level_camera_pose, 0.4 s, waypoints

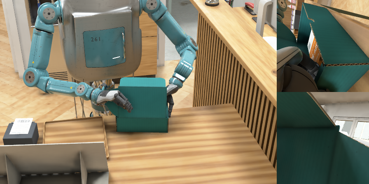R -51 970 1465, 77 57 -29, 36 -76 -54, 0, tips 12 49 122, 21 47 124, 3 52 124. L 106 1065 1551, 10 81 -57, 98 1 19, 4, tips 13 -32 124, 21 -49 123, 4 -52 124. Base. Camera 1913, -1 52 85, 100 1 0
R487743616577557471536424446000t500500500i500500500m500500500 L527766638510581443598501519004t500500500i500500500m500500500 B500500500

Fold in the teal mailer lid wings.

R476742624579560485550424458001t503502498i500497499m501500500 L526767638509582443598502519000t509466484i499508497m501514492
